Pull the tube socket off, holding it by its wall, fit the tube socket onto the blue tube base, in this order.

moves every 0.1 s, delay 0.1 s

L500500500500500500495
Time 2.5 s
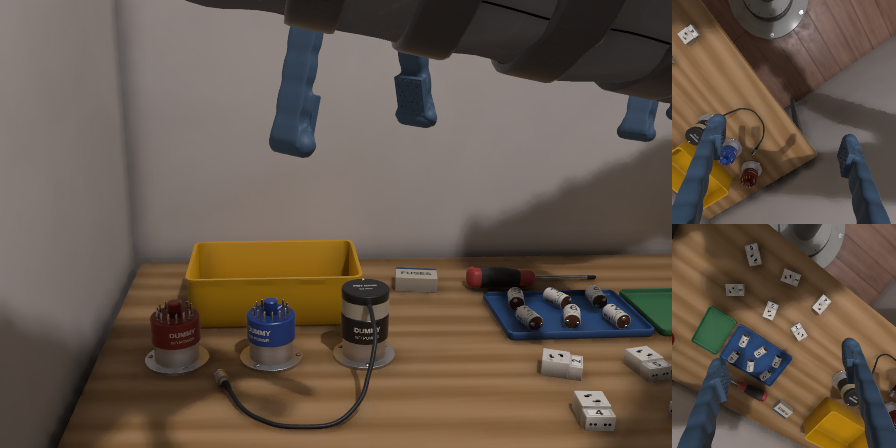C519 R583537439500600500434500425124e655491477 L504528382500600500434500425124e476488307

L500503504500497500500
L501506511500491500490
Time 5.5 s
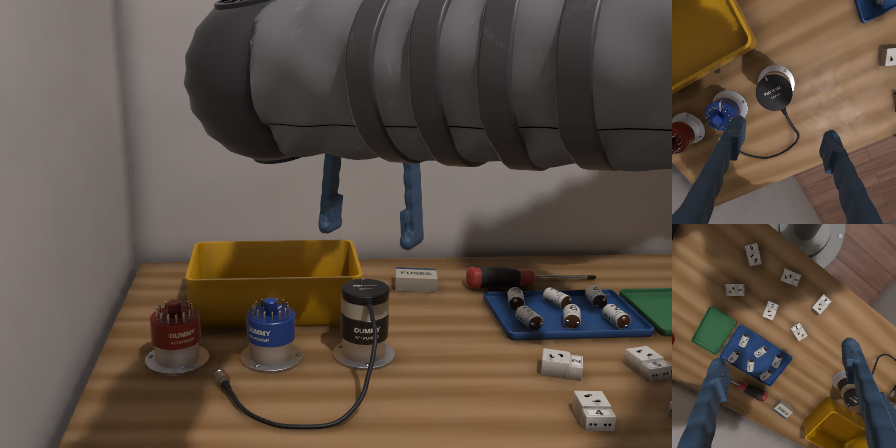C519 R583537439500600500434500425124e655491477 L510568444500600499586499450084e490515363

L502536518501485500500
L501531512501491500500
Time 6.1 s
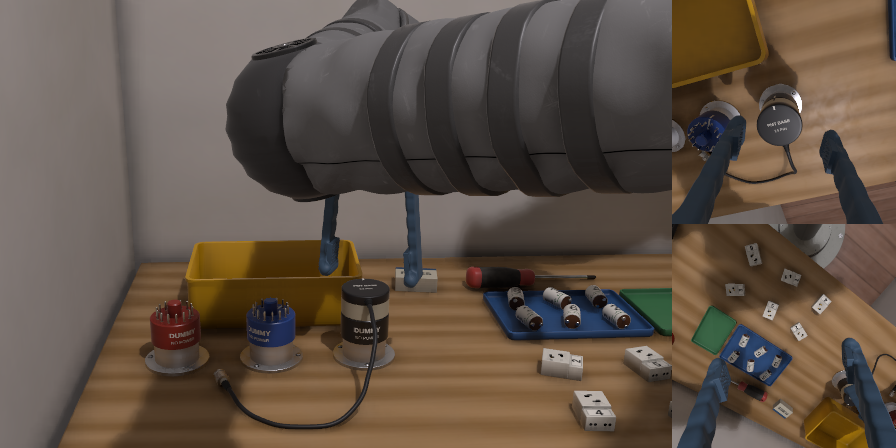C519 R583537439500600500434500425124e655491477 L511582450500600500594499466084e495522368

hold
hold
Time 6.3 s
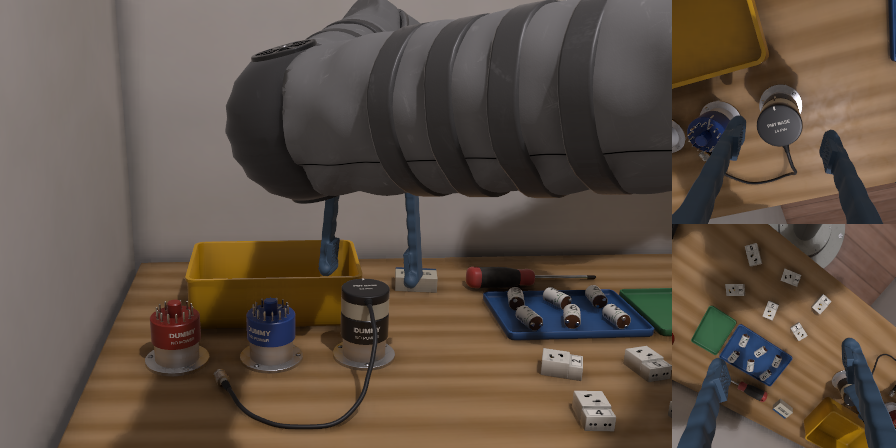C519 R583537439500600500434500425124e655491477 L511582450500600500594500466084e495522368

L499506501500501500495
L499512501500501500488
L498519502
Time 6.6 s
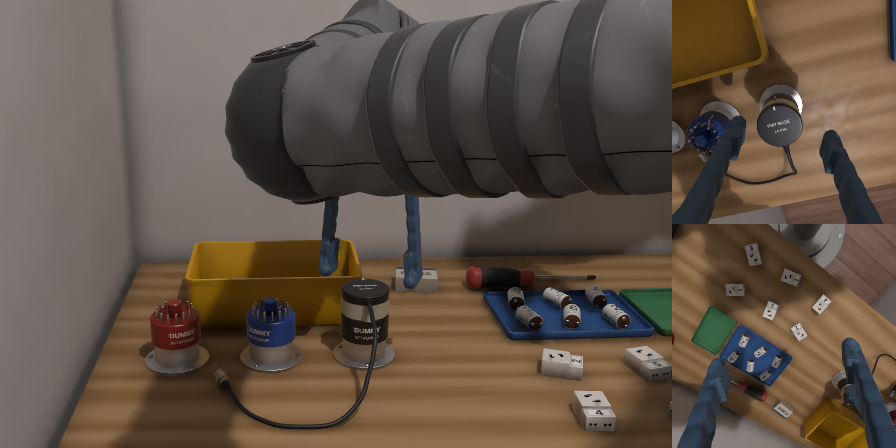C519 R583537439500600500434500425124e655491477 L511582450500600500594500466084e495523368

L498522502500500501484
L498521503
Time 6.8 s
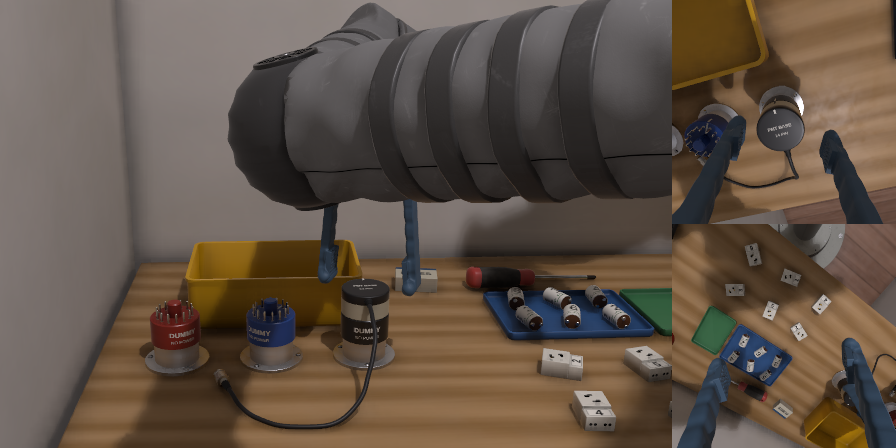C519 R583537439500600500434500425124e655491477 L510585450500600500594500465079e495524368

L498518502
L498512502
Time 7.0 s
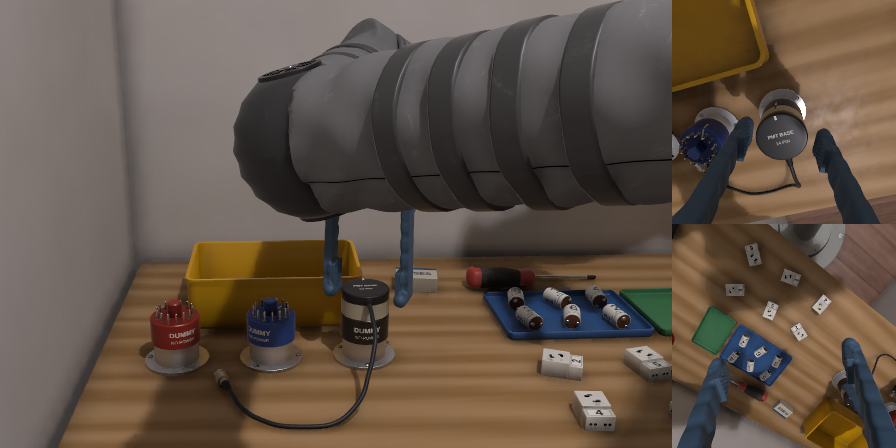C519 R583537439500600500434500425124e655491477 L510589451500600500594500465068e496526369

hold
hold
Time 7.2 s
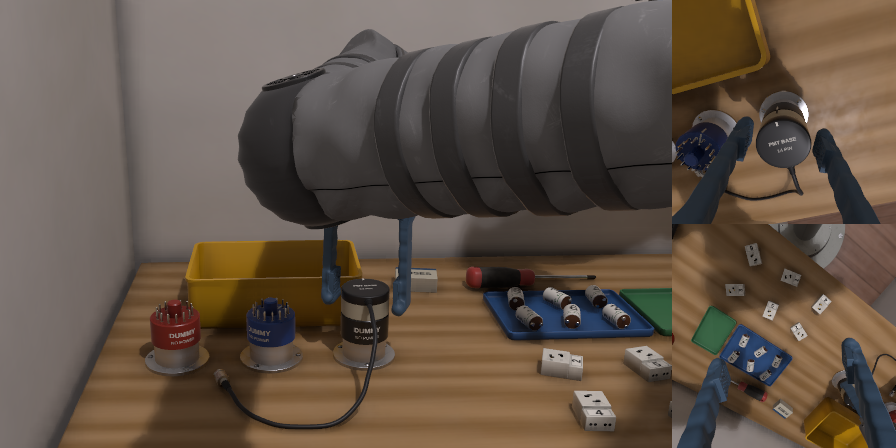C519 R583537439500600500434500425124e655491477 L510591451500600500594500465068e497527369

L500500500500500500460
L500500500500500500460
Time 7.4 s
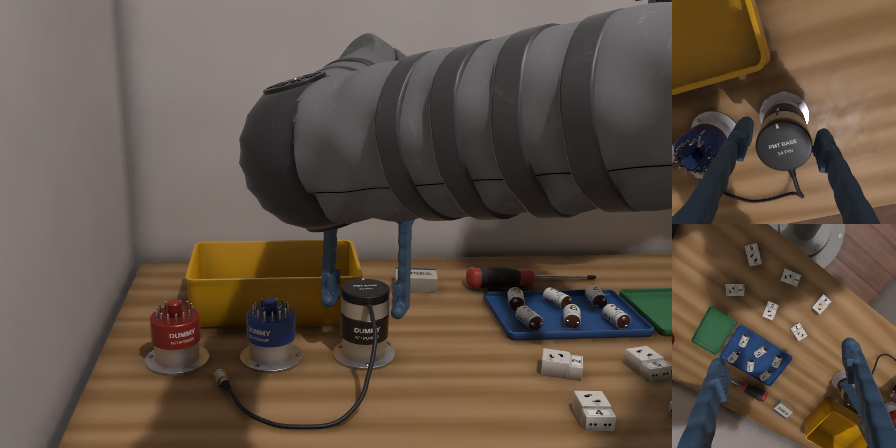C519 R583537439500600500434500425124e655491477 L510592451500600500594500465068e497527369

L500500500500500500460
hold
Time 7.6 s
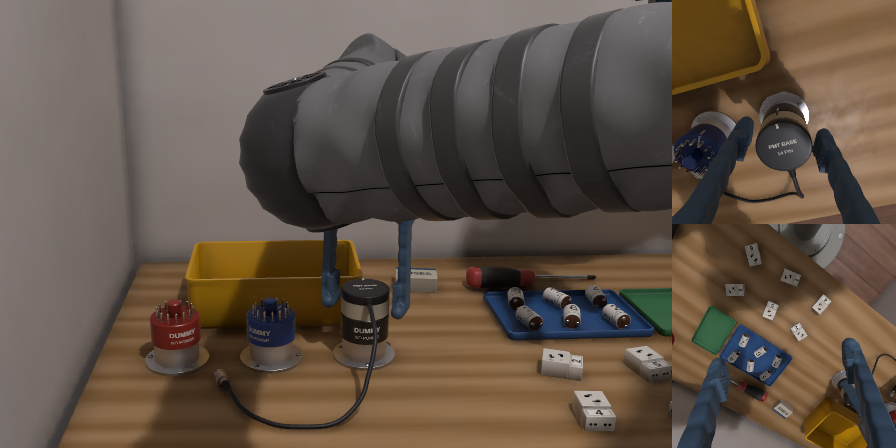C519 R583537439500600500434500425124e655491477 L510592451500600500594500465067e497527369

L500500500500500500460
L500500500500500500490
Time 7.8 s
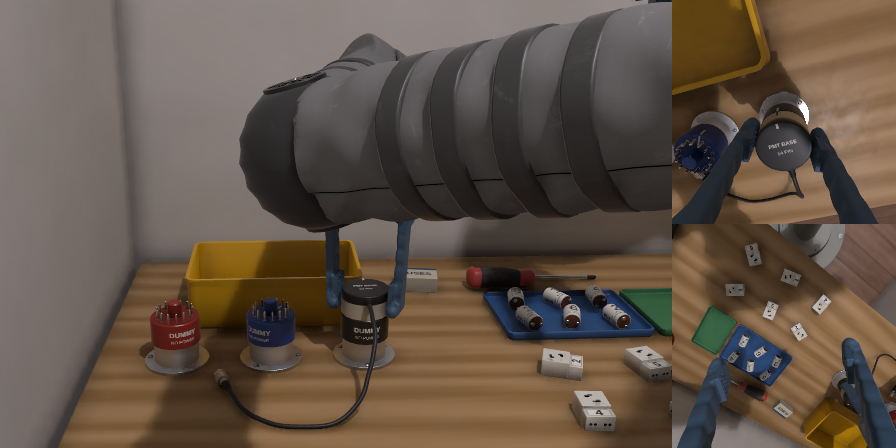C519 R583537439500600500434500425124e655491477 L510592451500600500594500465055e497527369

L500500500500500500490
L500500500500500500490
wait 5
L500497500
L500494500
L502493499501500503500
L504492499502500504500e495490497
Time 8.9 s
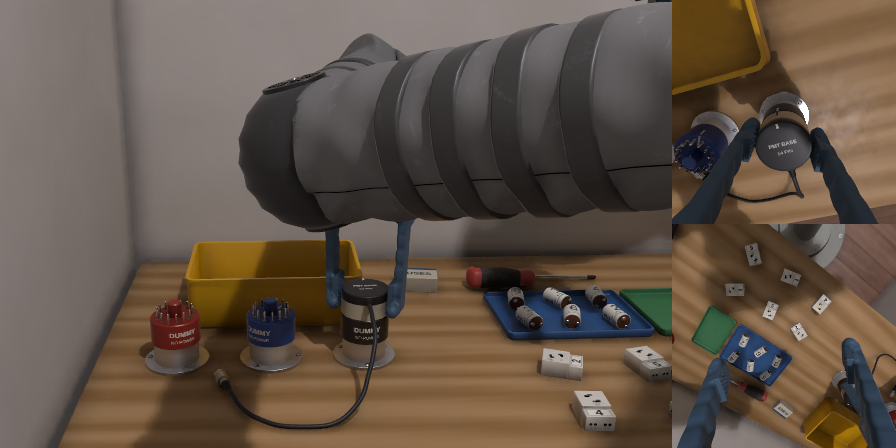C519 R583537439500600500434500425124e655491477 L510592451499600500594500465055e497527369

L500492500500500499500e496486500
L496492501498500493500
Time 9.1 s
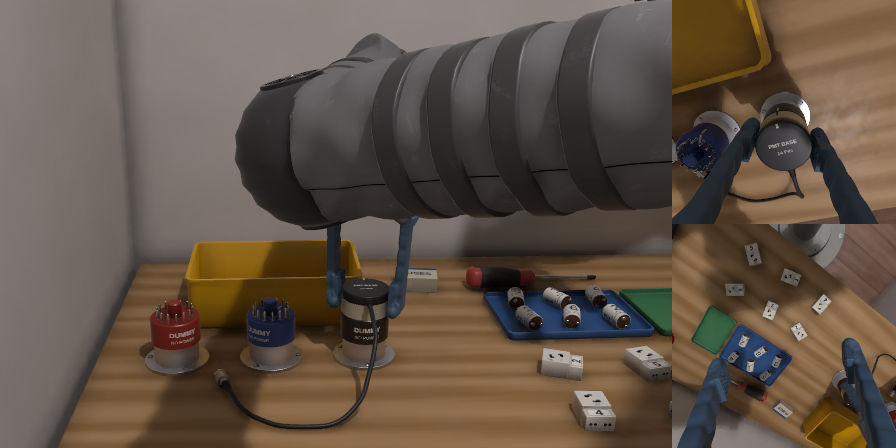C519 R583537439500600500434500425124e655491477 L510592451497600501594503465055e496527368

L497491501498500495500
L500491500501500500500
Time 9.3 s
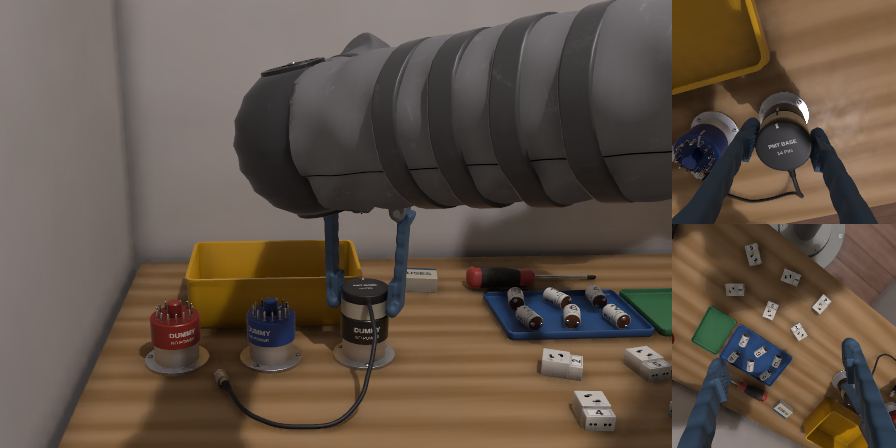C519 R583537439500600500434500425124e655491477 L510592451502600499594498465055e496525369

L503492499503500506500
L504491499503500506500
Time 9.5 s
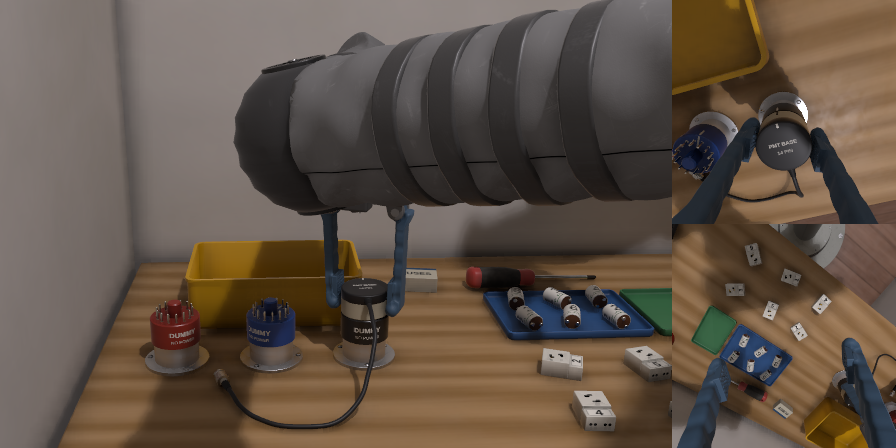C519 R583537439500600500434500425124e655491477 L510592451501600500594499465055e496525369

L500491500500500500500
L496491501497500493500
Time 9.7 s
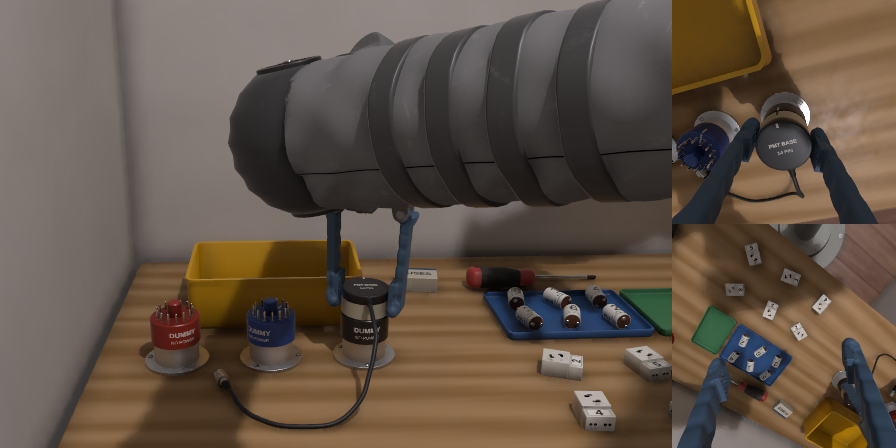C519 R583537439500600500434500425124e655491477 L510592451497600501594503465055e495525368

L497491501498500495500
L500491500500500500500
